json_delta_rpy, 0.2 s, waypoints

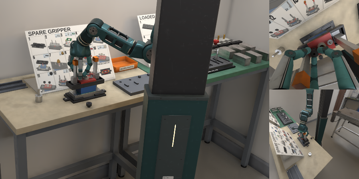R 198 367 116, 0 0 -100, -49 -87 0, 22, tips 0 -20 153, 17 10 153, -17 10 153. Base. Camera -1447 372 821, 90 -14 -42, -12 -99 8

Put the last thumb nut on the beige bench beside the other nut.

{"arm": {"position": {"x": 0.0, "y": 0.0, "z": -0.1}, "grip": 0.03, "thumb": {"thumb_x": 0.0, "thumb_y": 11.0, "thumb_z": -5.0}, "index": {"index_x": -13.0, "index_y": -7.0, "index_z": -7.0}, "middle": {"middle_x": 12.0, "middle_y": -7.0, "middle_z": -7.0}}}
